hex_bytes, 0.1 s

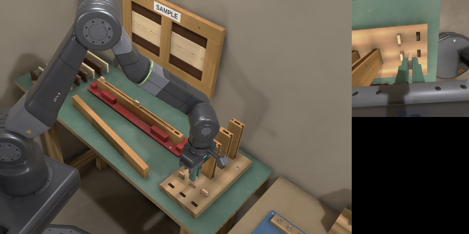R 123 853 694, 0 100 0, -68 0 -74, 7. Base. Camera 973, 5 66 75, 100 -8 0

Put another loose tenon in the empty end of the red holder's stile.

7107537C8800800800FFF800800800
